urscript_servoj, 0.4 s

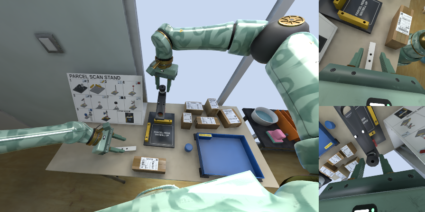R joints 109 23 -106 83 -106 98 -119, 527 -115 255, -1 0 -100, 55 83 0, 43. L joints 87 51 -121 112 118 -32 127, 362 125 67, -8 -64 -77, -99 13 0, 49. Torso joints 359. Base. Head -12 49. Camera 134 -15 592, 64 -13 -76, -20 -98 0
servoj([1.9053, 0.4064, -1.8468, 1.4474, -1.8508, 1.7087, -2.0821]) # right
rq_move(156) # right
servoj([1.5113, 0.8925, -2.1087, 1.9486, 2.0543, -0.5603, 2.2107]) # left
rq_move(142) # left
set_torso([0.359])
set_base([0.000, 0.000, 0.0000])
set_head([-0.2033, 0.8637])

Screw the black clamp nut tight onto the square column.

servoj([1.9127, 0.4033, -1.8576, 1.4481, -1.8394, 1.6989, -2.2387]) # right
rq_move(244) # right
set_base([0.000, 0.000, 0.0004])
